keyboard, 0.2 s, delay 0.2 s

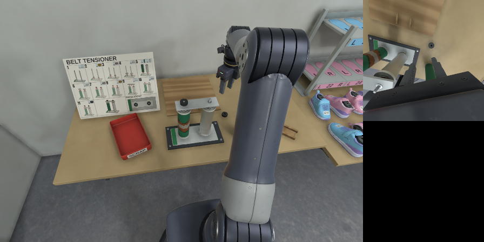R 195 516 603, 1 100 0, 75 0 66, 44. Base. Head -8 51. Camera 729, 0 78 63, 100 0 0

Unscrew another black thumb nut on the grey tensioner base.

> a31 r25 s19 e24
